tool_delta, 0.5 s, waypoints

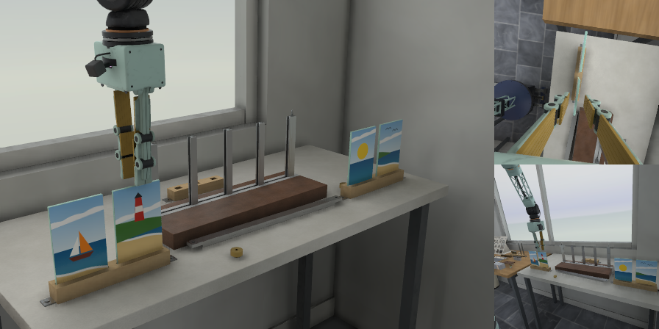R -213 349 1052, 0 100 0, -65 0 76, 40. Base. Camera 567, 0 31 95, 100 -1 0

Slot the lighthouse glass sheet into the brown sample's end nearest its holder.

R500500585500501500500 B500500500
